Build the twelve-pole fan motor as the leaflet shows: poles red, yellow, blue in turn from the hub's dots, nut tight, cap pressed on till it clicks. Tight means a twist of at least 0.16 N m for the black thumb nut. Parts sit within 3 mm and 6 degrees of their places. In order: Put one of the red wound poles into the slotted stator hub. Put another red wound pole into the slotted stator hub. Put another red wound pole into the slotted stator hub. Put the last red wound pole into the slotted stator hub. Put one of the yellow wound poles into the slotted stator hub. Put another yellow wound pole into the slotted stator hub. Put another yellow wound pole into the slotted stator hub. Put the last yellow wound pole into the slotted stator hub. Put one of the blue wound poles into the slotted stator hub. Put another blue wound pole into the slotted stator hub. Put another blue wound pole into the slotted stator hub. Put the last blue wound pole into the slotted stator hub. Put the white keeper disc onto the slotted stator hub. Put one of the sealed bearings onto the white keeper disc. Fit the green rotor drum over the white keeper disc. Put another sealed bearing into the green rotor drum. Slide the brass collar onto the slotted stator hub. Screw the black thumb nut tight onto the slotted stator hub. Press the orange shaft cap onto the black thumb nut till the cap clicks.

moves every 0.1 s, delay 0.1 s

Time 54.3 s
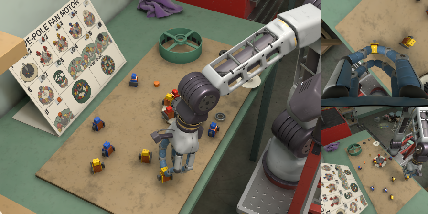C544 R511728431476596488455500589009t518488646i518513646m482506643r482494643e608645480

R543487549500487499500
R540489554501487499500
R535490558501487499500
R527490561501486500500
R519491564501486500500
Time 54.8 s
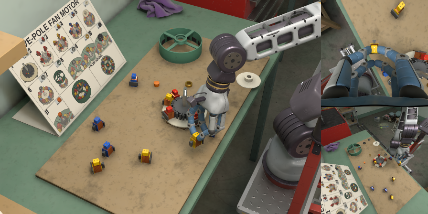C544 R530722459480596482435500576009t518488646i518513646m482506643r482494643e636650484

R511493565501486499500
R504495566501487499500
R496497567501487499500
R491498568501487499500
R486502567501488499500
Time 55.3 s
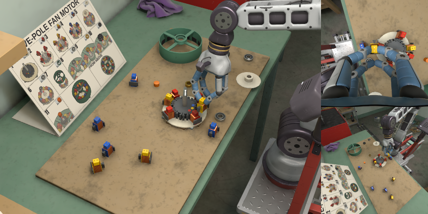C544 R532719492485596478419501559009t518488646i518513646m482506643r482494643e628648470

R484506564501489500500
R487512550501491500500
R491517533501494500500
R495517516
R497514506
